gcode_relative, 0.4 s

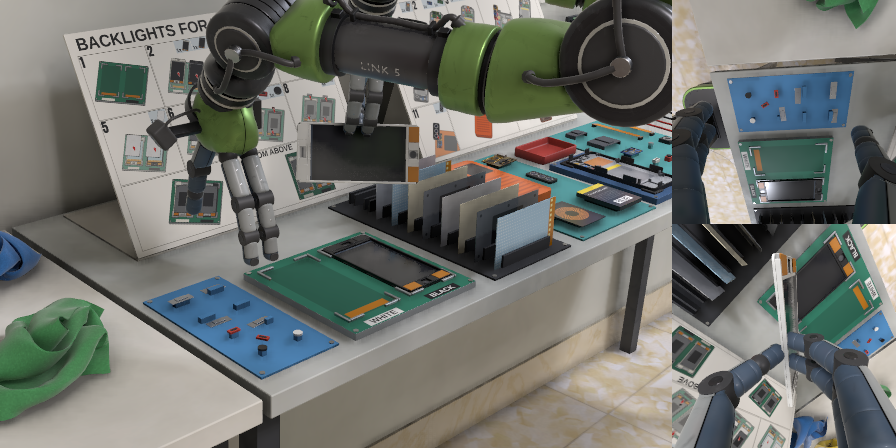R 518 40 970, -8 18 -98, -79 59 17, 0, tips 0 -8 144, 12 8 146, -12 9 146. L 431 319 933, -1 0 -100, 99 -15 -1, 126, tips 0 75 145, 12 -74 147, -12 -74 147. Base. Camera -379 924 1366, 67 -63 -39, -68 -73 3

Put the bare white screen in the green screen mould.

T1 G91 G1 X-38.4 Y54.7 Z-5.7 A3.3 B3.8 C-15.4 S0.0
T2 G91 G1 X-0.1 Y0.3 Z-0.1
